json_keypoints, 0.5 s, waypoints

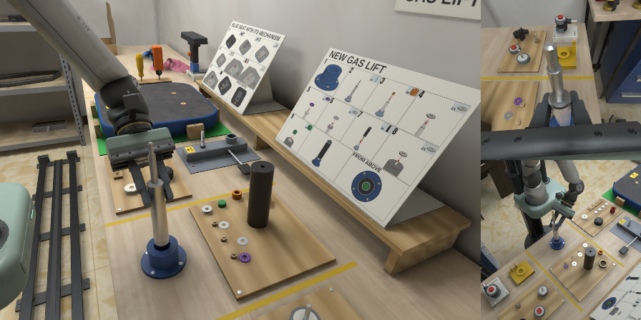R 386 -133 927, 8 -79 -60, -100 -10 0, 27. Camera 314 -577 1257, 40 77 -50, 90 -44 4
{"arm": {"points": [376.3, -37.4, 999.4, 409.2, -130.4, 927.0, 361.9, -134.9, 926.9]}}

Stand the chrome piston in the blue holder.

{"arm": {"points": [376.4, -37.4, 993.4, 395.6, -131.7, 920.9, 375.6, -133.6, 920.9]}}
